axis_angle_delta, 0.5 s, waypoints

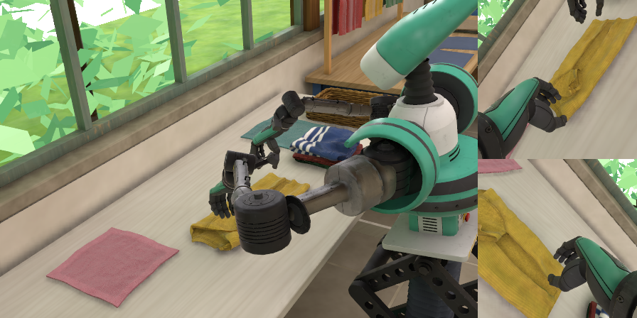R 523 -104 107, -10 -1 -100, 98 17 -10, 35, tips 15 22 124, 21 72 125, 4 72 125, -12 72 122, -28 74 109. L 458 175 100, -8 2 -100, -87 49 8, 35, tips 15 -22 125, 21 -72 125, 4 -72 126, -13 -72 122, -28 -75 109. Base. Camera -250 1167 880, 51 -74 -45, -84 -54 -7

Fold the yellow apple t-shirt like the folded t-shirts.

right position: 2.6 2.7 1.2; rotation: 0.07 -0.49 0.87 10.9; gripper: 3.4; thumb: 0.0 0.1 0.0; index: 0.0 -0.1 0.0; middle: 0.0 0.0 0.0; ring: 0.0 0.0 0.0; little: 0.0 0.0 0.0
left position: -0.7 5.1 0.5; rotation: -0.16 -0.34 -0.93 13.9; gripper: 3.6; thumb: 0.0 0.0 0.0; index: 0.0 0.0 0.0; middle: 0.0 0.0 0.0; ring: 0.0 0.0 0.0; little: 0.0 0.1 0.0
